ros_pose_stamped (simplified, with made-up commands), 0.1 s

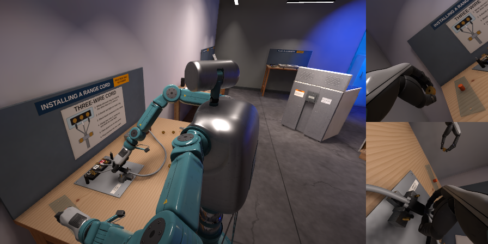R 494 166 58, 39 -1 -92, 4 100 0, 9, tips 15 30 107, 20 62 108, 6 45 62. L 372 501 130, 64 -1 -77, -76 -16 -63, 16, tips 15 -30 125, 24 -61 125, 6 -61 125. Base. Camera -133 673 723, 39 -80 -45, -89 -45 4
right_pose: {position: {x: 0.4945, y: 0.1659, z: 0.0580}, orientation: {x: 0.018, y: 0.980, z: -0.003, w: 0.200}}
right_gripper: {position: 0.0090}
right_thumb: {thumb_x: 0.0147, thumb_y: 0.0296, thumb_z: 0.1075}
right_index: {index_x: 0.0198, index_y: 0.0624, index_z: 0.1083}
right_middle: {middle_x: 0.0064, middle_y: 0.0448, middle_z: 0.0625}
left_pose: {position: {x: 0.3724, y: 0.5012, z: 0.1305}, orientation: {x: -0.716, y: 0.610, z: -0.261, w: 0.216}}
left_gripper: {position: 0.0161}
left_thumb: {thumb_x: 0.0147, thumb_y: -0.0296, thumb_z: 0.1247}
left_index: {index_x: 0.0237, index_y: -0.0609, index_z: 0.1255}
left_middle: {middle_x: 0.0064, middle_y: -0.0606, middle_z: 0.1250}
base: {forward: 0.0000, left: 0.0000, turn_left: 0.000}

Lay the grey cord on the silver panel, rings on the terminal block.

right_pose: {position: {x: 0.4945, y: 0.1661, z: 0.0581}, orientation: {x: 0.020, y: 0.980, z: -0.003, w: 0.200}}
right_gripper: {position: 0.0000}
right_thumb: {thumb_x: 0.0185, thumb_y: 0.0403, thumb_z: 0.1019}
right_index: {index_x: 0.0200, index_y: 0.0512, index_z: 0.1028}
right_middle: {middle_x: 0.0064, middle_y: 0.0446, middle_z: 0.0629}
left_pose: {position: {x: 0.3723, y: 0.5012, z: 0.1306}, orientation: {x: -0.716, y: 0.610, z: -0.261, w: 0.216}}
left_gripper: {position: 0.0008}
left_thumb: {thumb_x: 0.0174, thumb_y: -0.0460, thumb_z: 0.1198}
left_index: {index_x: 0.0212, index_y: -0.0483, index_z: 0.1208}
left_middle: {middle_x: 0.0063, middle_y: -0.0575, middle_z: 0.1237}
base: {forward: -0.0002, left: -0.0001, turn_left: 0.000}
